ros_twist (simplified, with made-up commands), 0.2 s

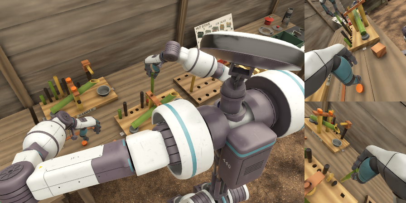R 660 2 1021, 1 -1 -100, 90 44 0, 11, tips 21 41 153, 30 70 155, 5 73 155. L 494 446 859, -1 -1 -100, -41 91 -1, 47, tips 22 -24 153, 30 -91 155, 6 -92 154. Base. Camera -297 423 1985, 60 -26 -76, -39 -92 1

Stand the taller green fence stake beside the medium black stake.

right_twist: {linear: {x: -0.025, y: 0.243, z: -0.010}, angular: {x: 0.00, y: 0.00, z: 0.00}}
right_gripper: {position: 0.000}
right_thumb: {thumb_x: 0.000, thumb_y: 0.000, thumb_z: 0.000}
right_index: {index_x: 0.000, index_y: 0.000, index_z: 0.000}
right_middle: {middle_x: 0.000, middle_y: 0.000, middle_z: 0.000}
left_twist: {linear: {x: 0.005, y: 0.158, z: -0.083}, angular: {x: 0.00, y: 0.00, z: 0.00}}
left_gripper: {position: 0.047}
left_thumb: {thumb_x: 0.000, thumb_y: 0.000, thumb_z: 0.000}
left_index: {index_x: 0.000, index_y: 0.000, index_z: 0.000}
left_middle: {middle_x: 0.000, middle_y: 0.000, middle_z: 0.000}
cmd_vel: {linear: {x: 0.000, y: 0.000}, angular: {z: 0.00}}
